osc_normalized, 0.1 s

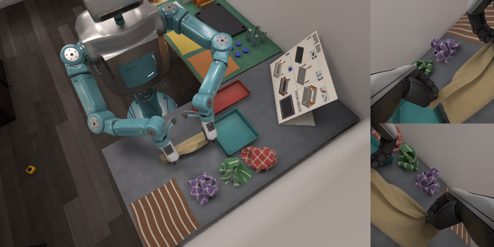R 619 -76 860, -15 0 -99, 99 -2 -15, 0, tips 16 43 123, 20 57 125, 4 53 123. L 622 115 859, -15 0 -99, -99 1 15, 0, tips 15 -45 121, 21 -53 124, 4 -55 123. Base. Camera 912 -132 1781, -40 19 -90, 51 86 -5

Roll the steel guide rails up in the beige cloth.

[0.035, -0.001, -0.030, 0.000, 0.000, 0.000, 1.00, 0.000, 0.000, 0.000, 0.000, 0.000, 0.000, 0.000, 0.000, 0.000, 0.034, 0.000, -0.031, 0.000, 0.000, 0.000, 1.00, 0.000, 0.000, 0.000, 0.000, 0.000, 0.000, 0.000, 0.000, 0.000, 0.000, 0.000, 0.000]
